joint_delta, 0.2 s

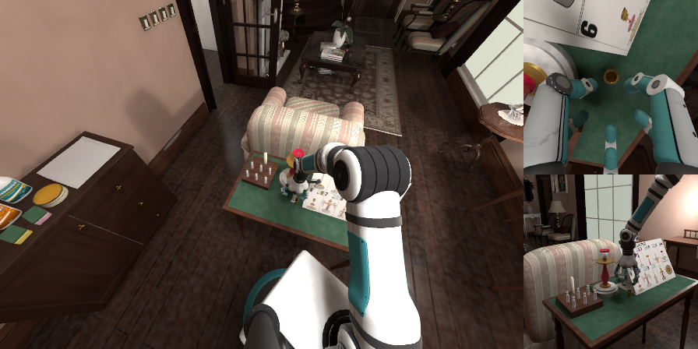R joints -48 49 97 0 34 -123, 429 409 871, -1 0 -100, -99 17 0, 68, tips 0 -42 147, 40 -13 147, 25 34 146, -25 34 147, -40 -13 146. Torso joints 771. Base. Camera -7 239 1705, 40 38 -83, 69 -73 0

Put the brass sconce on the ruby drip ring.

R519543485501471473501t500501500i500500500m500500500r499500500l500500500 B500500500
